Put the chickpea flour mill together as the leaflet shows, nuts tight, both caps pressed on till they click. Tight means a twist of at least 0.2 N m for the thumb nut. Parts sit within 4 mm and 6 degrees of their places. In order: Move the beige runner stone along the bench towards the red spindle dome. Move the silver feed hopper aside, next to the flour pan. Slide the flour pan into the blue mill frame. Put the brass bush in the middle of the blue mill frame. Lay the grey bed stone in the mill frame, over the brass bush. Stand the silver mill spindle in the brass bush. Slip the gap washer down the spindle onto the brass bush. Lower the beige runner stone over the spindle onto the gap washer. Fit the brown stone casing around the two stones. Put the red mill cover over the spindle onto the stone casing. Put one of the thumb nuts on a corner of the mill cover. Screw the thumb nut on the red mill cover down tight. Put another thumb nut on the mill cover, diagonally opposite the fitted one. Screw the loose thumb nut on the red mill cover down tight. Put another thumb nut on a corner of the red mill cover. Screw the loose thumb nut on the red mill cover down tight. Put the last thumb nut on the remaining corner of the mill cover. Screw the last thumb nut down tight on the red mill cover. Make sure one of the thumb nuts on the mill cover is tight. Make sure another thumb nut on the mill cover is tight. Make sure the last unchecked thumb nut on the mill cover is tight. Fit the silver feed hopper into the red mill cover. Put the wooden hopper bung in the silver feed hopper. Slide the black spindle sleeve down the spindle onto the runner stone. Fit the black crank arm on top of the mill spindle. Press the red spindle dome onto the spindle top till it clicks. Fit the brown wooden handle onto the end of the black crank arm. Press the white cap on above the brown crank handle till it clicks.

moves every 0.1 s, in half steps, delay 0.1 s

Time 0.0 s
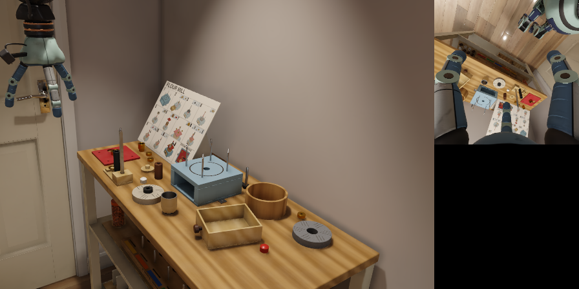C521 R403566470500600500442500581142t500418647i571541647m429541647e317492475

hold
B504499500
B514497499
B527495497
B540492496
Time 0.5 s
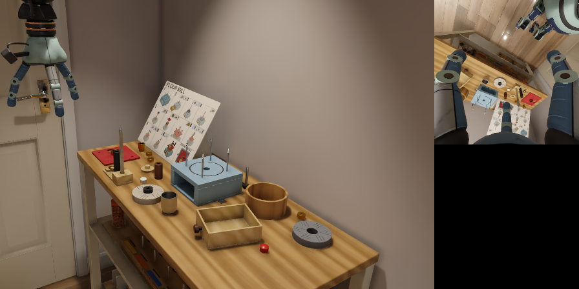C521 R405565471500600500442500582142t500418647i571541647m429541647e319492476

B551490495
B557488495
B560488495
B559488495
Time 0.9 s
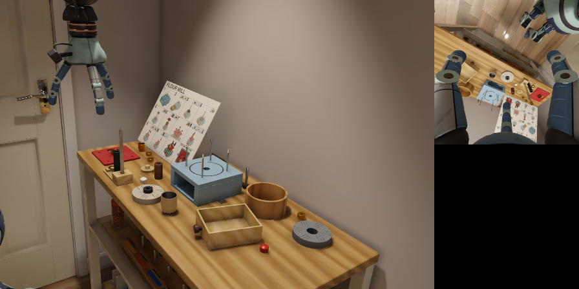C521 R427566480500600500443500582142t500418647i571541647m429541647e338492485

B555489495
B549490495
B539492496
B526495497
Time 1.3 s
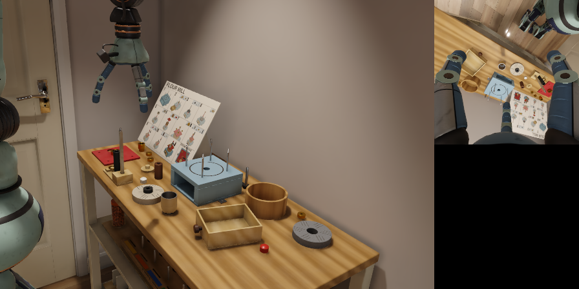C521 R449566488500600500445500583142t500418647i571541647m429541647e361492495

B512498499
hold
hold
hold
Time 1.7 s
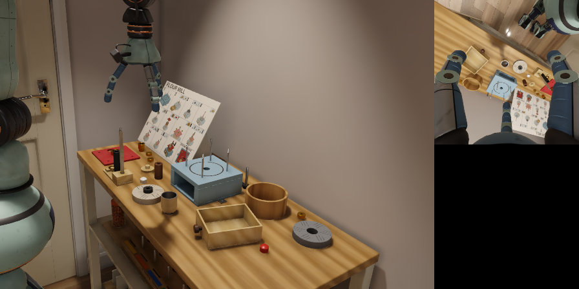C521 R453566489500600500445500583142t500418647i571541647m429541647e368492498

hold
hold
hold
hold
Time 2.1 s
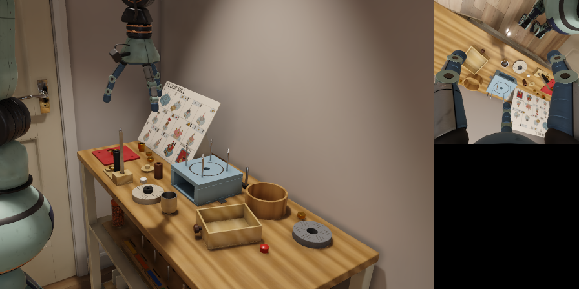C521 R453566489500600500445500583142t500418647i571541647m429541647e368492497

Rt500505500i496498500m504498500
hold
Rt500504500i496498500m504498500
Rt500503500i497498500m503498500
Rt500503500i497498500m503498500
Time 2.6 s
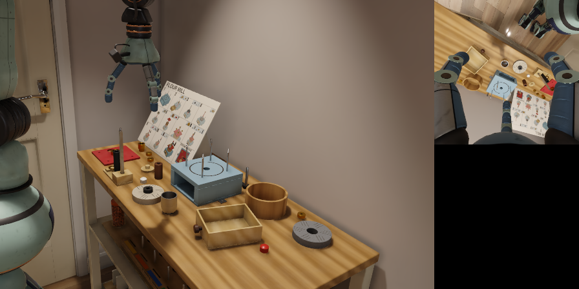C521 R453566489500600500445500583137t500423647i566538647m434538647e368492497

Rt500503500
Rt500503501i494497501m506497501
Rt500499500i500500499m500500499
Rt500503501i495497501m505497501
Rt500500499i502501499m498501499
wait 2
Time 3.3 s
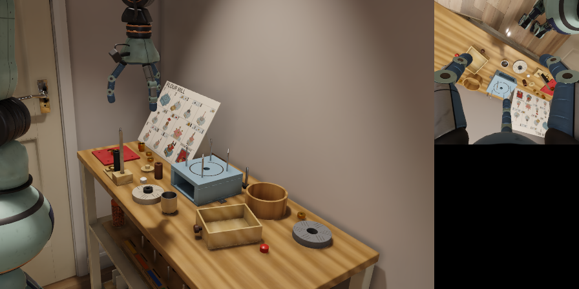C521 R453566489500600500445500583125t500428647i561535647m439535647e368492497

hold
R499496507t500509500i493496500m507496500
R499498517t500513500i489494500m511494500
R497526533i490494500m510494500
R495560546t500507500i490494500m510494500
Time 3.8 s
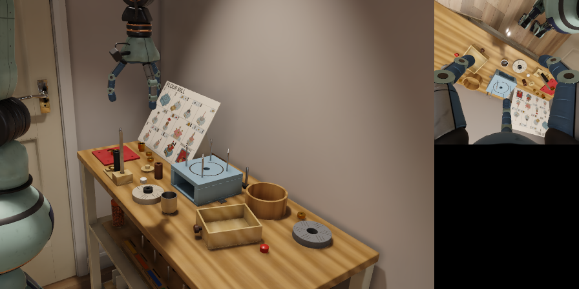C521 R453565491500600500445500583114t500435647i557533647m443533647e368492497

R495576552i489494500m511494500
R496578555t500504500i489494500m511494500
R496578555t500506500i490494500m510494500
R494578554t500508500i490494500m510494500
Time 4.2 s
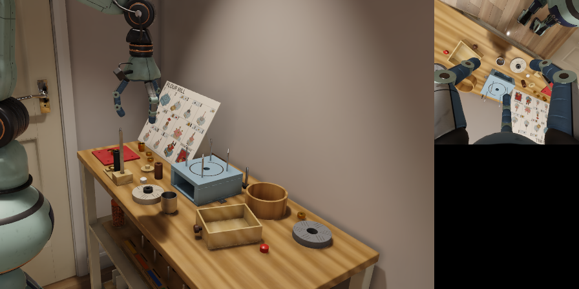C521 R452580502500600499445501583090t500442647i544526647m456526647e370492497

R494578554t500509500i490494500m510494500
R496578555503502500500t500509500i490494500m510494500
R496578555t500512500i496497500m504497500
R496580555t500512500i496498500m504498500
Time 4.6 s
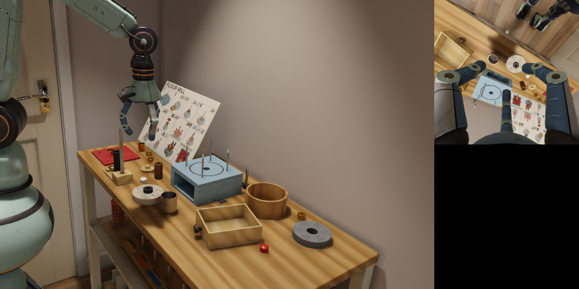C521 R452597514499600499445500584065t500453647i532519647m468519647e377493498

R494580554t500505500i499499500m501499500
R494578554t500505498i490494497m510494497
R497578553t500504500i499500500m501500500
R495578552t500507499i493496498m507496498
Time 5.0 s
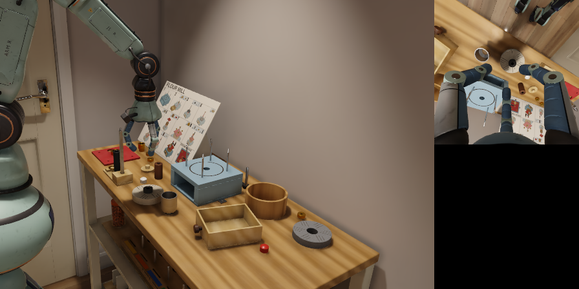C521 R451615526499600500445500584051t500463646i528516646m472516646e389496503

R495580546t500502501i504502501m496502501
R496580538
R498566522
R501546508
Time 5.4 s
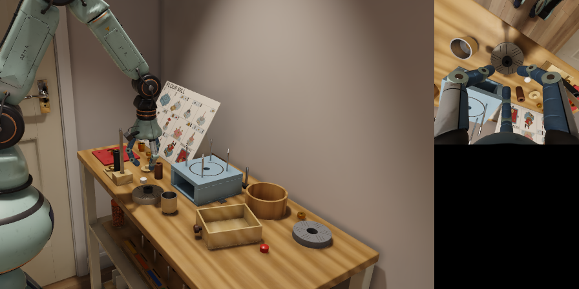C521 R450632536499600500445500584046t500467646i527515646m473515646e401503512

R499522502
R500508500
R500500500
hold
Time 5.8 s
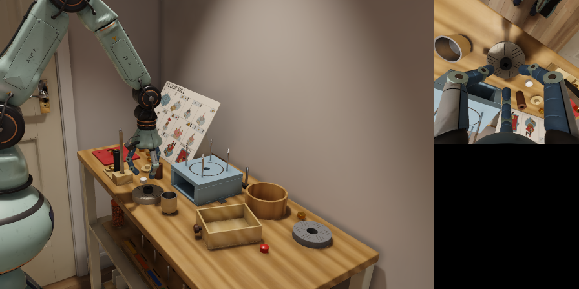C521 R450639537500600500445500584049t500467647i528516646m472516646e405505514

hold
R503510500
R503522500
R502534501500502500500
R502542501
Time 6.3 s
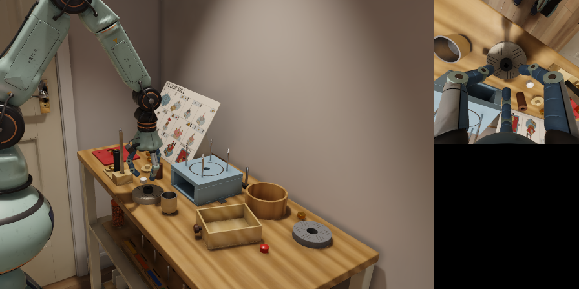C521 R450641537500600500445500584049t500467647i528516646m471516646e407507515

R500542500
R500540500
R500534500
R500526500
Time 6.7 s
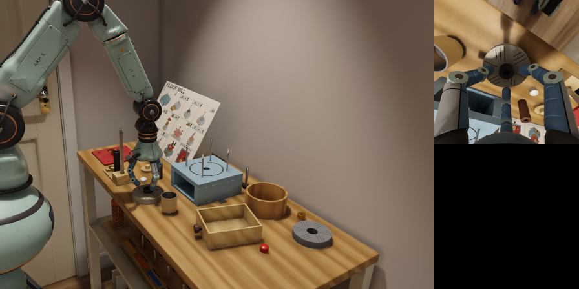C521 R450649537499600500446500584049t500467647i528516646m471516646e413511518

R500514500
hold
hold
Rt500505500i496498500m504498500
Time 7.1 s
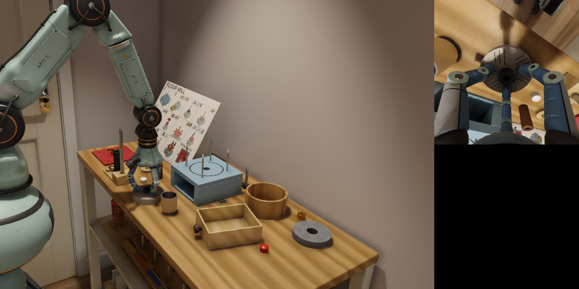C521 R450654537500600500446500584049t500467647i528516646m471516646e415514519

hold
Rt500505500
Rt500505500i496498500m504498500
Rt500505500
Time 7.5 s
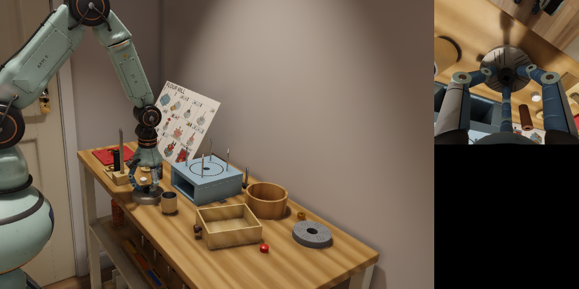C521 R450653537500600500446500584041t500472647i525514646m475514646e415514519

Rt500505500i496498500m504498500
Rt500505500i496498500m504498500
Rt500501500m504498500
Ri496498500m504498500
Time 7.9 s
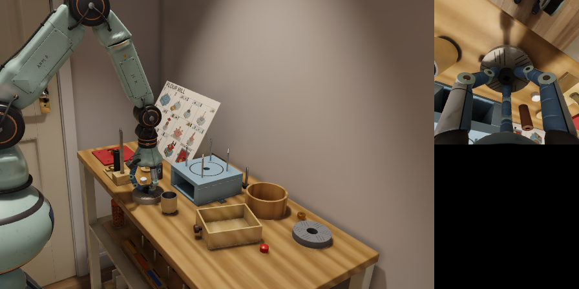C521 R450653537500600500446500584030t500477647i521512646m480512646e415514519

R500500500i496498500m504498500
Rt500507498i495497498m505497498
Rt500516493i484490491m516491491
Rt500524488i474485483m526485483
Rt500525486i472483480m528483480
Rt500524487
Ri473484481
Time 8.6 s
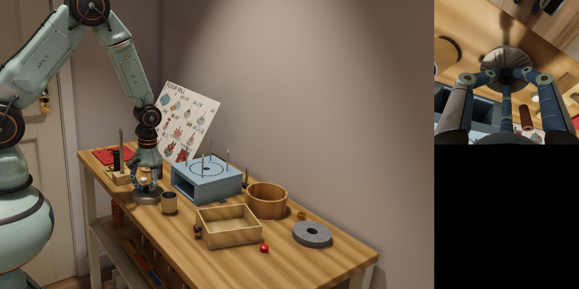C521 R450654537500600500446500584025t500480646i518511646m483511646e415514519

hold
Rm527483481
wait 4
R499496502
hold
hold
hold
R501482498
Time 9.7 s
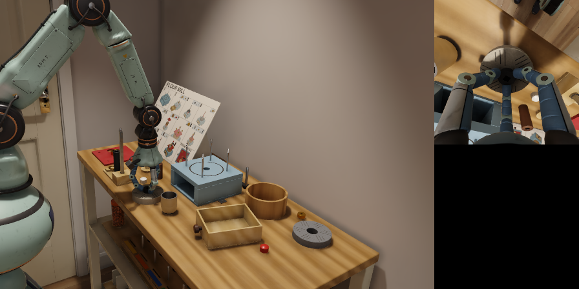C521 R450654537500600500446500584025t500480646i518511646m482510646e415514519

R501462498
R505432491
R513406480
R529404456
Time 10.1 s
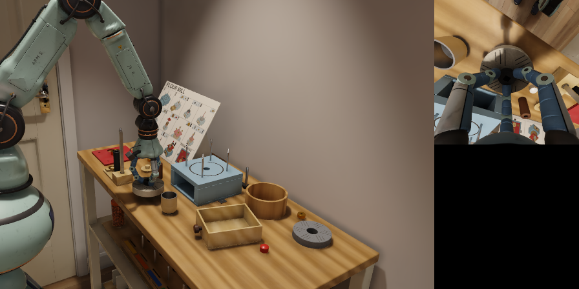C521 R451643536500600500446500584025t500480646i518511646m482510646e410509516

R543418435
R556448414
R563476405i474482481
R567494400
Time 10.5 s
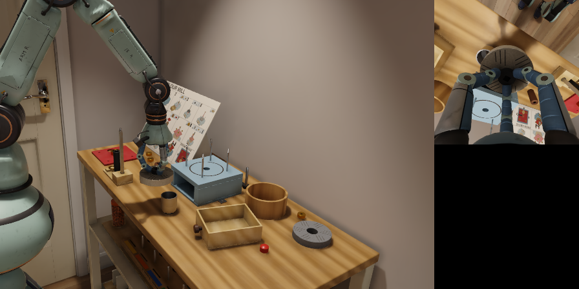C521 R459629523500600501446499584025t500480646i518511646m482510646e403503507

R568500399
R567502397
R567502397
R567502397
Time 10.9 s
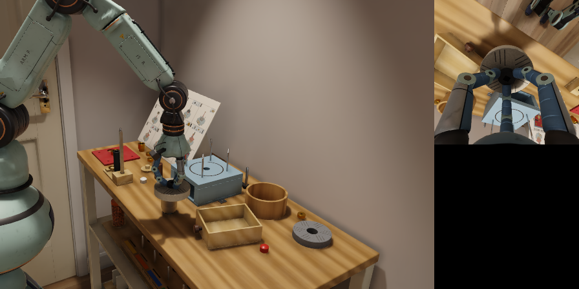C521 R473629501499600501446499584025t500479646i518511646m482510646e411506499

R567502400
R568502399
R565502399
R565500399
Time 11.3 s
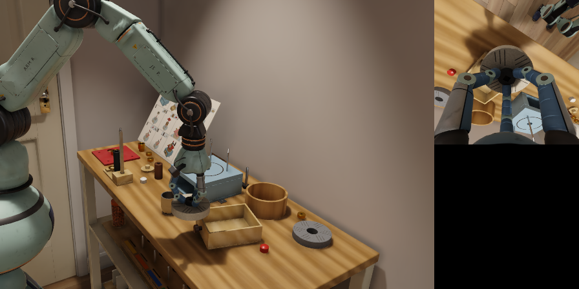C521 R489630476499600501446499584025t500479646i518511646m483510646e422513490

R567502400
R567508400
R562518406
R547544425
